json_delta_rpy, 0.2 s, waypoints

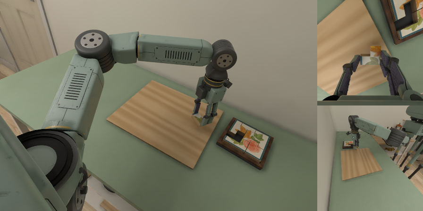R 734 -56 84, -1 0 -100, -37 -93 0, 55. Base. Camera 219 -235 581, 59 44 -68, 66 -75 9

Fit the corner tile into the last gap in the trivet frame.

{"arm": {"position": {"x": 20.1, "y": -48.5, "z": -1.0}, "rotation": {"roll": 0.2, "pitch": -0.5, "yaw": 9.0}, "grip": 0.42}, "base": {"forward": -0.3, "left": 0.4, "turn_left": 0.0}}
